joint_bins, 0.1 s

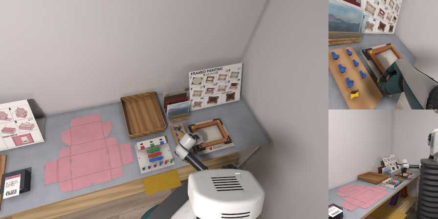R joints -8 16 99 -21 -90 92, 322 -428 60, 3 -1 -100, 2 -100 1, 0, tips 15 38 124, 16 54 126, 7 44 69, -10 40 61, -21 40 55. Torso joints 451. Base. Camera 40 169 1292, 40 -42 -82, -66 -75 6

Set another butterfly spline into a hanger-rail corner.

126 141 126 145 118 153 1 128 128 128 128 128 128 128 128 127 128 128 128 128 128 127 128 128 128 128
